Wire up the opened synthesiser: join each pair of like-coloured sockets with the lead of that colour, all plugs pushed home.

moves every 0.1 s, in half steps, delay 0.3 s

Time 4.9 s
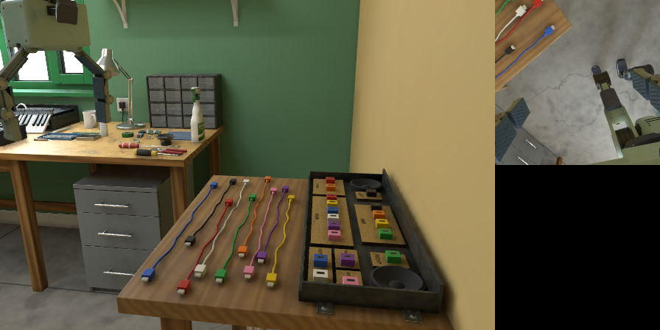C517 R431536400500600500446500416138e352426403

hold
B501501501
B503504503
B506508505
B509512507
B512515510
B514519513
B517522515
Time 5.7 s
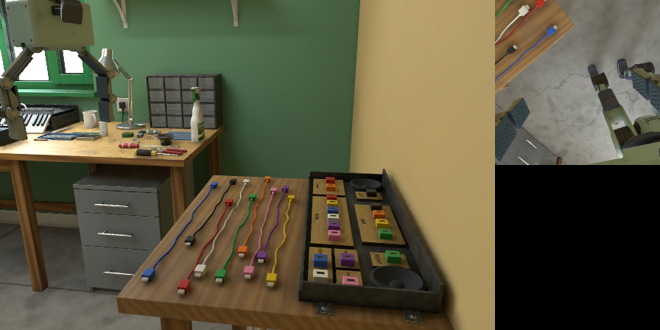C517 R432536402500600500447500415138e354426404

B519525517
B521528519
B523532521
B524533522
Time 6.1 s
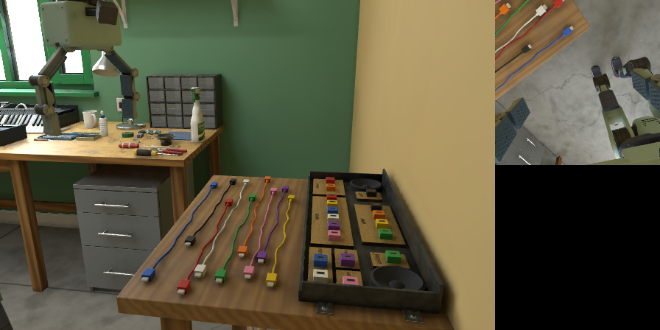C517 R442536409500600500450500414138e363426408

B526535523
B527536524
B528537525
B528538525
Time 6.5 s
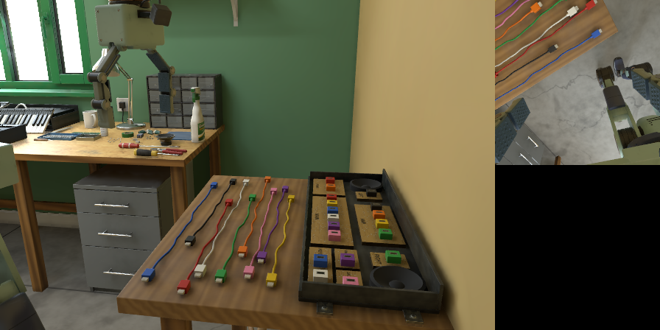C517 R457536423500600500455500411138e378426417

B529539526
B529539526
B529540526
B528539525
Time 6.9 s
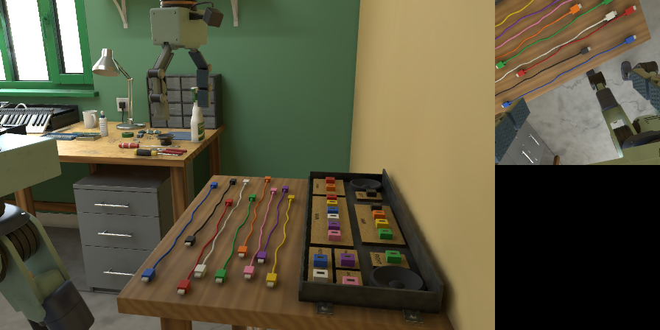C517 R474536440500600500462500407138e396426429

B527537525
B527535524
B525533522
B523532521
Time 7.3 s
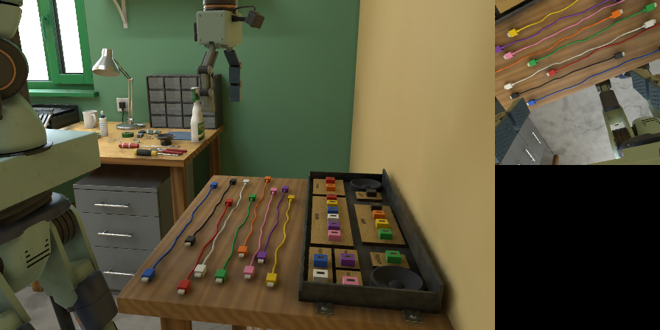C517 R490536460500600500469500405138e414426442

B521529519
B519526517
B518523515
B515520514
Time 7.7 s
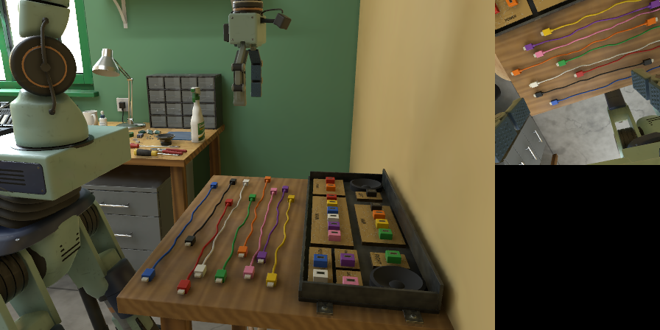C517 R503536478500600500476500403138e428426455

B513516511
B510513509
B507509506
B504505503
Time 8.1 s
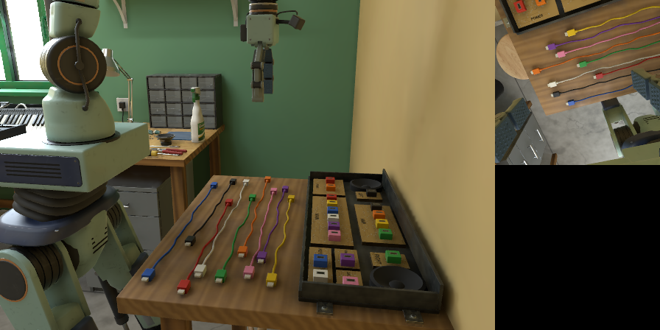C517 R511536492500600500481500402138e437426465

hold
hold
hold
hold
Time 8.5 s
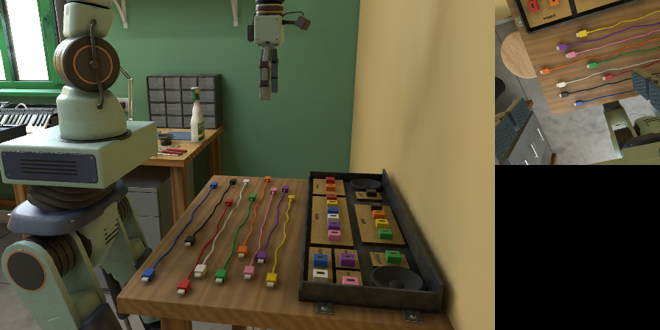C517 R515536497500600500483500402138e441426469

hold
R489514463490482501460
R481528426480462504460
R474534408475454507460
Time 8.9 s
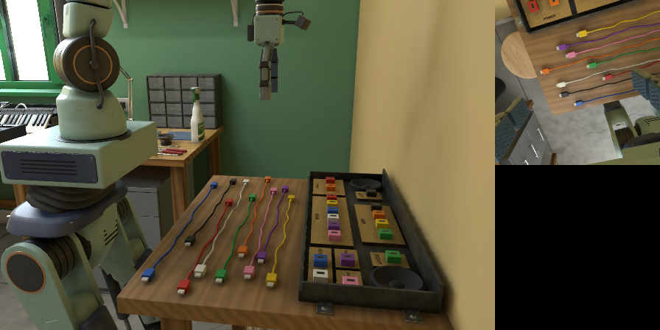C517 R514536497500600500483500402138e441426469

R474534405473452509460
R471536401473450513460
R473534401474450515460
R473536401472450518460
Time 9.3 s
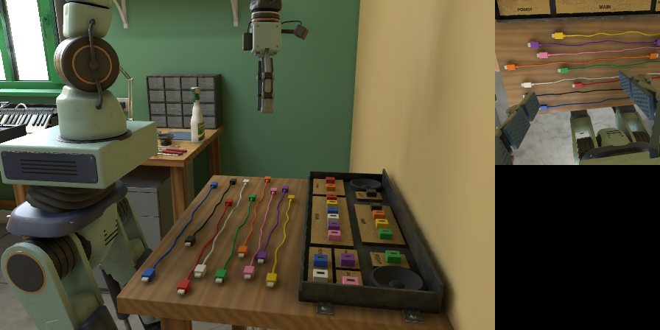C517 R510542481498599485510485402106e441426468

R471536401472452520460
R474536403474454521467
R473536401475454525500
R473536401473456528500
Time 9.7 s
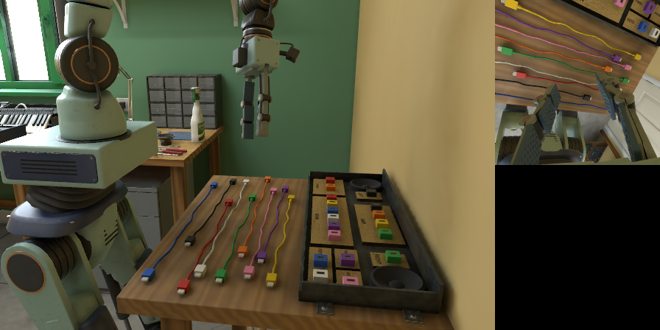C517 R504550460495594465548472417048e442426467

R471536401473456530500
R474538405476458531500
R474542407476462533500
R477554416478466531500e577544539
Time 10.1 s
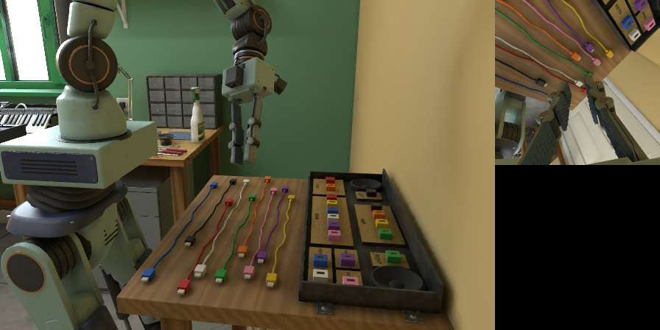C517 R498558439493584447578472444023e448428469

R483564430479470529500
R487574447483474526500
R493578463487480522500
R495570474492486515500
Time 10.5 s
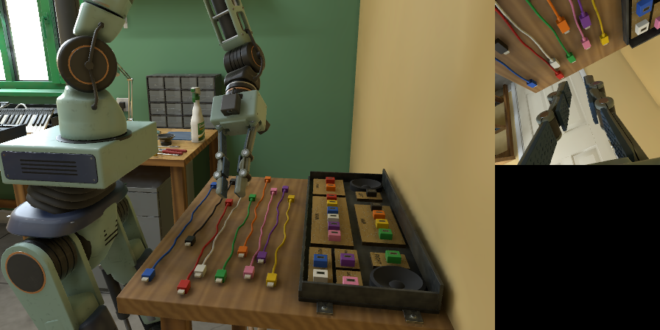C517 R492568419490573432595486472023e462434474

R498556486495490509500
R497532492
R500510498500498500500
R500500500500500500500
